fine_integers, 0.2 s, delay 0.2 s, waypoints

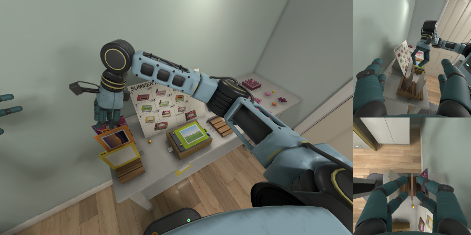R 463 107 264, -3 50 -86, 99 15 5, 17, tips 19 -16 131, 19 16 131, -19 16 131, -19 -17 131. L 474 303 363, 22 -97 -15, -93 -25 26, 112, tips 19 66 131, 19 -66 131, -19 -66 131, -19 66 131. Base. Head -20 49. Camera 127 -25 590, 62 -23 -75, -34 -94 0
46341,10703,26425,-17589,-20838,-5281,1655,1858,-1634,13093,1857,1642,13130,-1857,1632,13102,-1857,-1659,13128,47353,30341,36312,15866,-9575,11048,11170,1856,6612,13103,1857,-6614,13101,-1857,-6614,13101,-1857,6616,13100,0,0,0,-3500,8496

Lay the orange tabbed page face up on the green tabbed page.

46268,12355,26169,-17494,-20699,-5536,1643,1858,-1597,13110,1857,1632,13135,-1857,1621,13107,-1857,-1650,13133,47357,30364,36314,15865,-9589,11056,11170,1856,6612,13103,1857,-6616,13100,-1857,-6616,13100,-1857,6616,13100,-15,-34,-2,-3498,8495
